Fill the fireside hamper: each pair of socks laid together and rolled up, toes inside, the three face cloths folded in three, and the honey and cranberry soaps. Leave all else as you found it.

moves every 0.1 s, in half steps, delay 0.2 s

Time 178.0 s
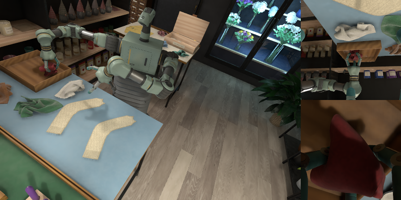C541 R357697508500600500588500453043t500471646i526515646m475515646e379647574 L454657443449577538480532407142t500582647i571459646m429459647e550636426

hold
R503500503
R503504505
R505508507
R506508508
R506508508
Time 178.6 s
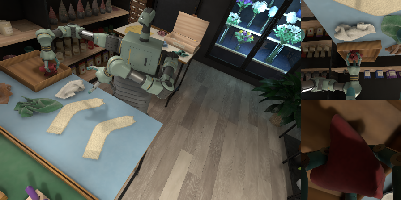C541 R357698508500600500588500453043t500471646i526515646m475515646e379647575 L454657443449577538480532407142t500582647i571459646m429459647e550636426

R505508509
R504508508
R504508508
R505508507
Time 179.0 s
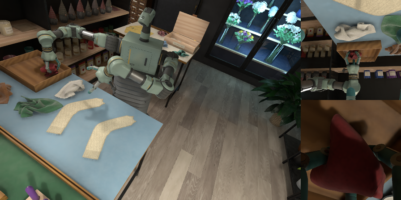C541 R358700510500600500588500453043t500471646i526515646m475515646e380648576 L454657443449577538480531407142t500582647i571459646m429459647e550636426

R505508509
R505508509
R505508509
R505506509
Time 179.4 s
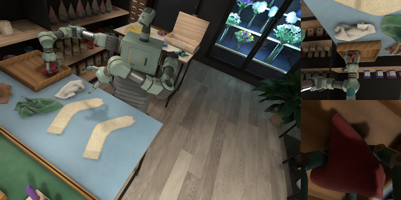C541 R358702511500600500588500453043t500471646i526515646m475515646e381648577 L454657443449577538480532407142t500582647i571459646m429459647e550636426

R505506509
R505506509
R505508509
R505506509
